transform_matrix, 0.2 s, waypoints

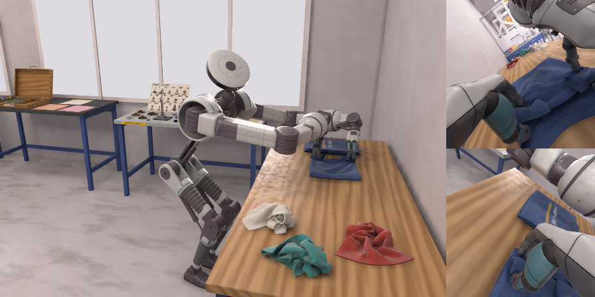R 591 337 846, 6 -25 -97, -23 94 -26, 51, tips 22 22 153, 30 93 154, 6 94 154. L 781 388 847, 7 -25 -97, -24 94 -26, 50, tips 22 -23 153, 30 -93 155, 6 -93 155. Base. Camera 1130 -1802 1587, -46 83 -31, 87 48 0
right matrix: -0.970 -0.234 0.064 0.591 -0.243 0.937 -0.253 0.337 -0.001 -0.261 -0.965 0.846; gripper: 0.051; thumb: 0.022 0.022 0.153; index: 0.030 0.093 0.154; middle: 0.006 0.094 0.154
left matrix: -0.969 -0.237 0.067 0.781 -0.246 0.936 -0.250 0.388 -0.003 -0.259 -0.966 0.847; gripper: 0.050; thumb: 0.022 -0.023 0.153; index: 0.030 -0.093 0.155; middle: 0.006 -0.093 0.155
base: 0.000 0.000 0.000

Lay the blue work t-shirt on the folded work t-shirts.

right matrix: -0.969 -0.240 0.061 0.590 -0.248 0.937 -0.245 0.344 0.002 -0.252 -0.968 0.848; index: 0.030 0.094 0.154
left matrix: -0.969 -0.238 0.062 0.778 -0.246 0.939 -0.241 0.394 -0.001 -0.249 -0.969 0.849; index: 0.030 -0.094 0.155
